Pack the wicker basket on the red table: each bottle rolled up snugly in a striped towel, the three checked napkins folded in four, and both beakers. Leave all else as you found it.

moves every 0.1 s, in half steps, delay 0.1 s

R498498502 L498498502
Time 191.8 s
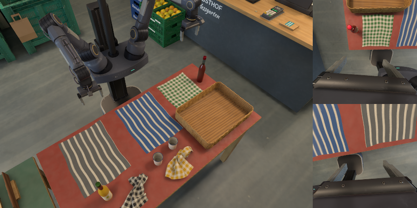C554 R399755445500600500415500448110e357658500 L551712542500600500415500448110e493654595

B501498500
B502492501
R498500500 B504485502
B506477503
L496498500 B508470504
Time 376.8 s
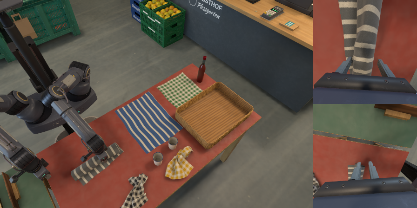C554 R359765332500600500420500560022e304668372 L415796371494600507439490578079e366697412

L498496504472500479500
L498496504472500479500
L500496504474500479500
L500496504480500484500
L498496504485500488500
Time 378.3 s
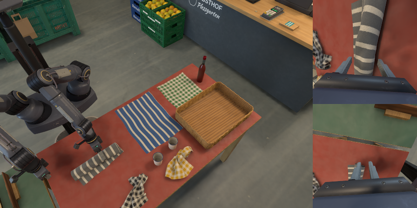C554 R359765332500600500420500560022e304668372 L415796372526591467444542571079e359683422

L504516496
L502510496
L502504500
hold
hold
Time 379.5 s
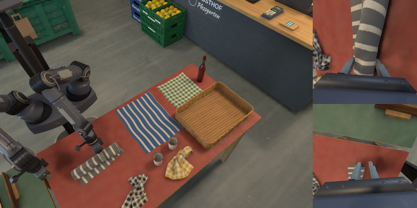C554 R359765332500600500420500560022e304668372 L415799370526591467444542571053e360685420

L502498502498500500490
L500500502500500500490
L500500502500500500490
hold
hold
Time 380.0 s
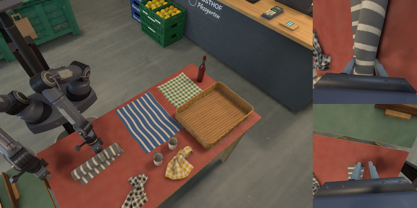C554 R359765332500600500420500560022e304668372 L415799370526591467444542571053e361685420

hold
hold
L500496502504502504500
L500492502511502509500
L500492500517502512500
L500490500521500514500
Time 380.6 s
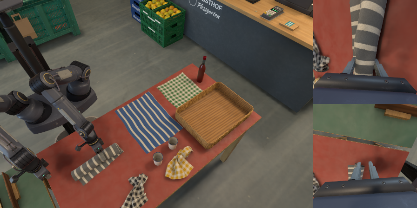C554 R359765332500600500420500560022e304668372 L415799370521594472443535574053e358689418

L500492500522500517500
L502494500524500519500
L502494500522500519500
L502494498522500519500
L502496500524500519500
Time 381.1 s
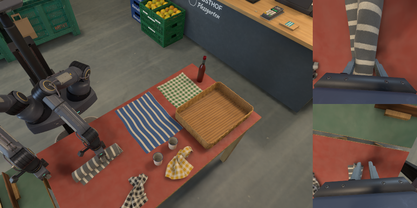C554 R359765332500600500420500560022e303668372 L416798370504600495439507579053e363697413

L504494500522500517500
L502490500522500519500
L502492500522500519500
L502496498524500519500
L502500498524500519500
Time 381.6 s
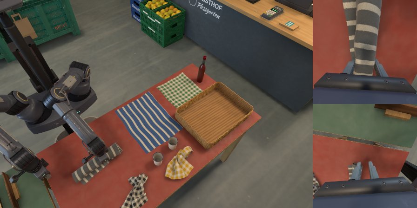C554 R359765332500600500420500560022e303668372 L416798369488598516440481577053e373704409

L502498500524500519500
L500498500524500519500
L500500500522500519500
L502500500522500519500
L500500500518500516500
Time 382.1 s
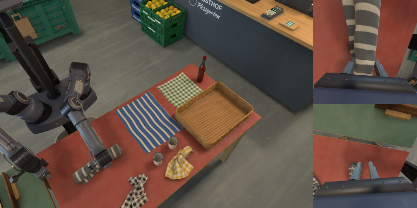C554 R359765332500600500420500560022e303668372 L417798368472588538446453570053e390720406

L500500504515500512500
L497500506507500507500
hold
hold
hold
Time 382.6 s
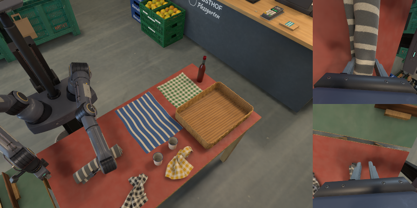C554 R359765332500600500420500560022e303668372 L417798368464581547450441564053e401733408

L500496504
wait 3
L500494504
hold
L500496504
hold
L500496504500500500510
L497498506500500500507
